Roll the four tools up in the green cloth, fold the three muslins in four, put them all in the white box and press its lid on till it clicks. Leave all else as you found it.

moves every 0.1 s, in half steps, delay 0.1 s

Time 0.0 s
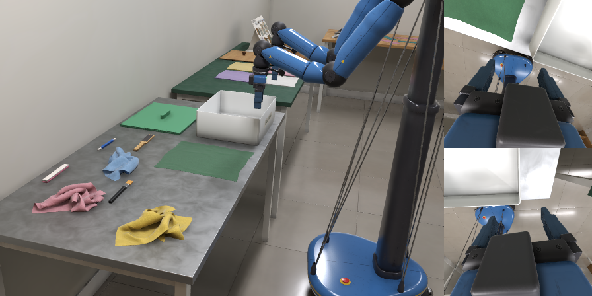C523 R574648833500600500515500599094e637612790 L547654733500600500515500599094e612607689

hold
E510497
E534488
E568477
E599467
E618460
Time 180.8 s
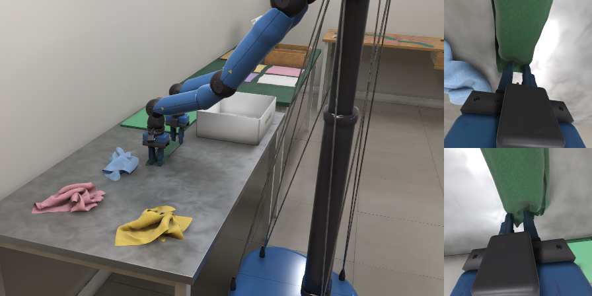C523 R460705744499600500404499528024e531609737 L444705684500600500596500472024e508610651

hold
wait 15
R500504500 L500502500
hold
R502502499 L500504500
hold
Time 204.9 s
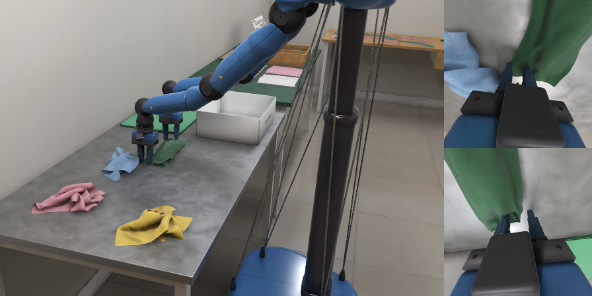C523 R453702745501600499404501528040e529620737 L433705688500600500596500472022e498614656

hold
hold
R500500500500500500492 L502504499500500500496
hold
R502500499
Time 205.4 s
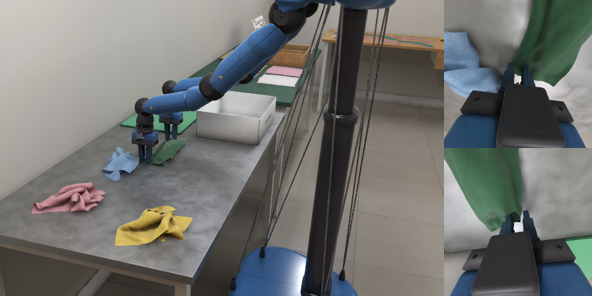C523 R453702745501600499404501528023e529620737 L433705688500600500596500472018e498615656

hold
hold
hold
hold
hold
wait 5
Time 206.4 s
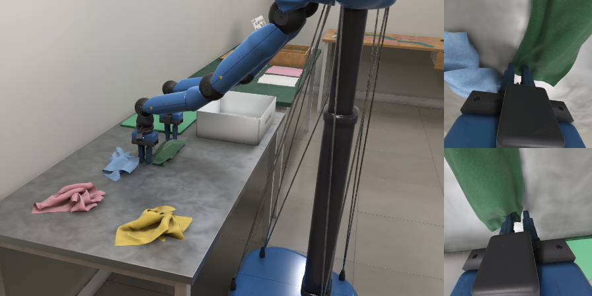C523 R453702745501600499404501528023e529621737 L433705688500600500596500472018e499615656

hold
hold
hold
hold
hold
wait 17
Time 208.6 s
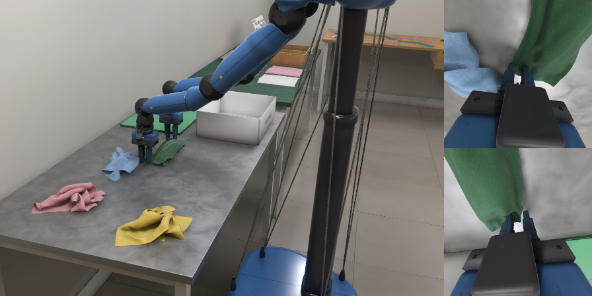C523 R453702745501600499404501528023e529621737 L433705688500600500596500472018e499615656

hold
hold
hold
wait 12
R500500500500500500490 L504504499500500500496
hold
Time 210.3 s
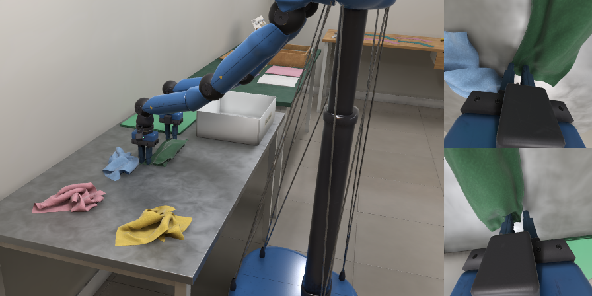C523 R453702745501600499404501528023e529621737 L433705688500600500596500472018e499615656

hold
hold
hold
L502504499500500500497
hold
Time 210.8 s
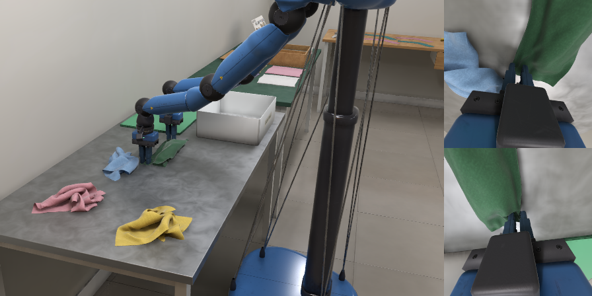C523 R453702745501600499404501528013e529621737 L433705688499600500596501472012e499615656

hold
R500500500500500500494 L501504498502500499494
R500500500500500500494 L501504498502500499494
R500500500500500500495 L502504499499500498495
hold
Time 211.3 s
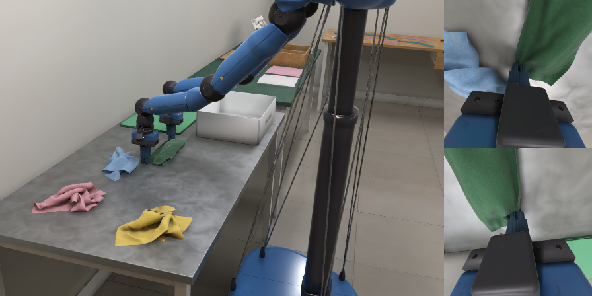C523 R453702745501600499404501528002e529621737 L433705688499600501596501472003e499615655

hold
hold
hold
hold
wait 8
R496494499502500501500 L504494499500500500500
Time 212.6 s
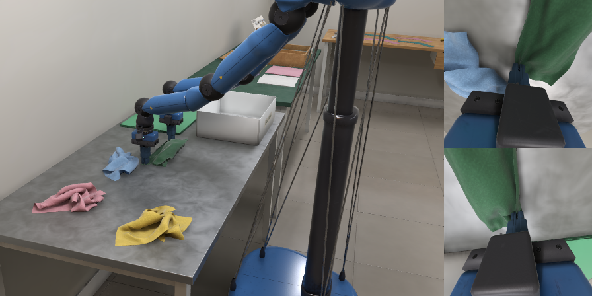C523 R453702745500600499404501528002e529621737 L433705688500600500596500472002e499615656

R492490500 L506484498501500502500
R492486502501500504500 L506476498501500504500
R494482502502500506500 L508472498501500504500
R496480501502500506500 L508470498501500504500
R500482500501500504500 L508474498501500504500
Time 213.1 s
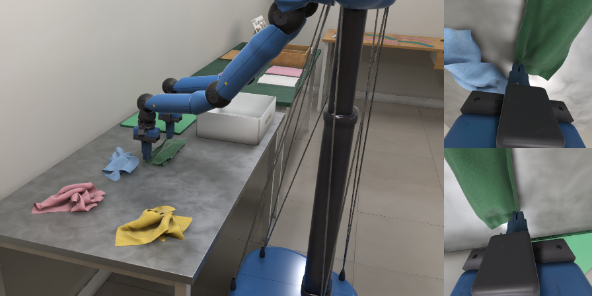C523 R451699745497600501404497528002e530622737 L434700688497600501596503472002e504620653

R503482497501500504500 L510476497501500504500
R505480496502500506500 L512476497502500506500
R511478495502500506500 L513478496502500506500
R515476494502500506500 L513478496502500506500
R517476495502500506500 L513478496502500506500
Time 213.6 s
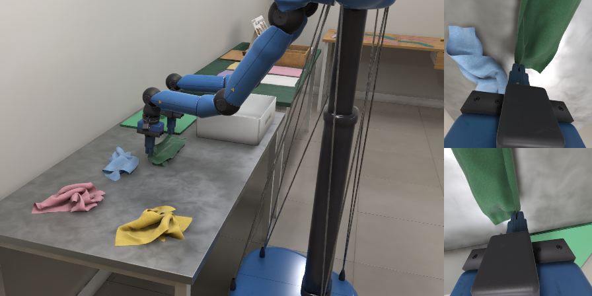C523 R453693745492600502404492528002e536626736 L437693687492600503596508472002e512626650

R519476494502500506500 L515480496502500506500
R517478493502500506500 L515480496502500506500
R515480494502500506500 L515480496502500506500
R517480495502500506500 L517478495502500506500
R519478494502500506500 L520478496502500506500
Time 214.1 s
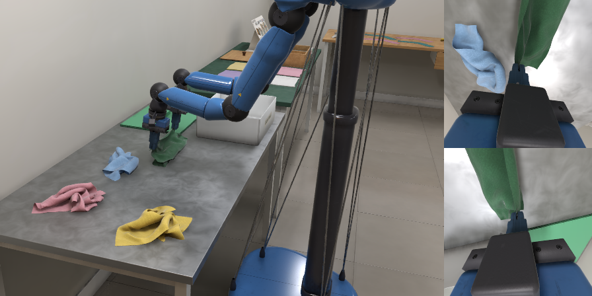C523 R458687743486599504405486528002e545630735 L441687686486599504595514472002e519630646

R521476492502500508500 L522478496502500508500
R522476491502500508500 L523478493502500508500
R523478493502500508500 L523476493502500508500
R521478494502500508500 L521476494502500508500
R519480494502500506500 L519480494502500506500
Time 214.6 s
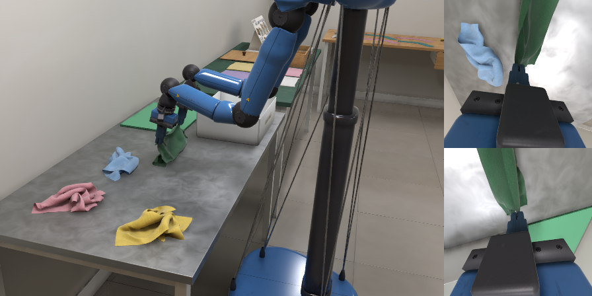C523 R464680741479598506406478528002e554634733 L448681685479598506594522472002e528634643

R517484495504500505500 L517484495502500506500
R513488494 L512490497
R509494495501500502500 L508494498501500502500
hold
R500500500
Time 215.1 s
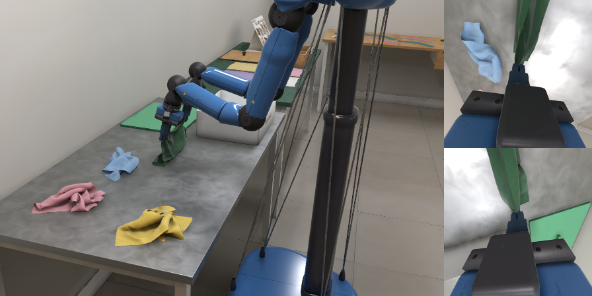C523 R467677740476597508407474527002e560636732 L451677684475597507593526473002e533636640

L501500502
hold
hold
hold
R510500497 L511500495
R522502496 L521502492
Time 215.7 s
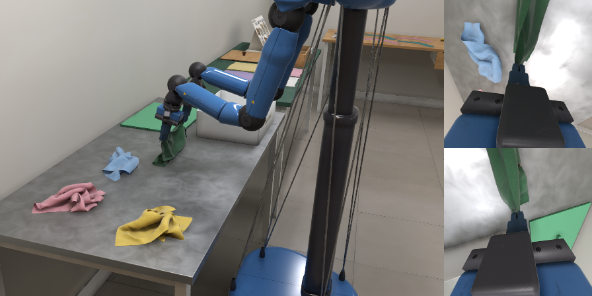C523 R468677740476597508407474527002e560636733 L451677684475597507593526473002e533636640

R533504492501500502500 L531504491
R538504489 L536502489
R542506488 L542504486
R545508489 L544508485
R545510489 L544510485
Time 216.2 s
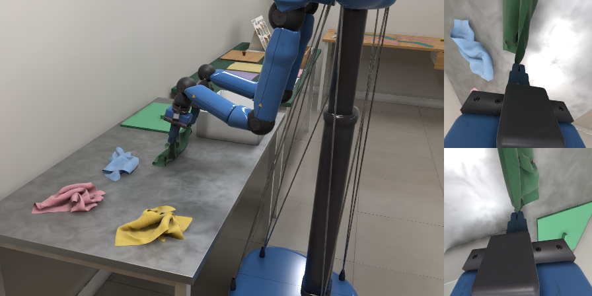C523 R477678737475596508408473527002e569638732 L461679681475597507593526473002e541638636

R545510489498500501500 L544508485
R543510490 L542508486
R538510489 L538510487
R536512489499500498500 L536514487
R537516491 L536516487
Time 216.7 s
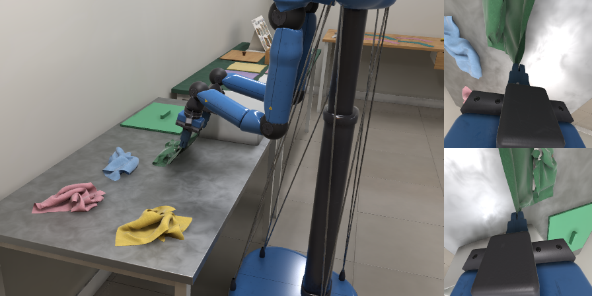C523 R489681734475596507408474527002e582639732 L472681677475597507593526473002e552639630

R537518491499500498500 L534516488499500498500
R535520490499500496500 L535518490499500496500
R535520490 L536520489
R536520489499500496500 L534522488499500496500
R535520490499500496500 L534520488499500496500
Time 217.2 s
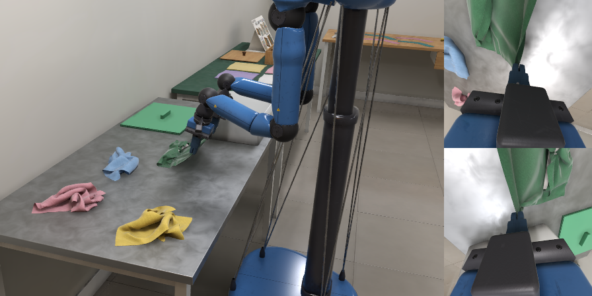C523 R499687732477597506407476528002e591639732 L482687674477597507593524473002e560639624

R535520490499500496500 L536520489499500496500
R536520489 L536520489
R538520489499500498500 L538520487499500496500
R542522488499500496500 L542522488
R546524487 L544524487499500498500
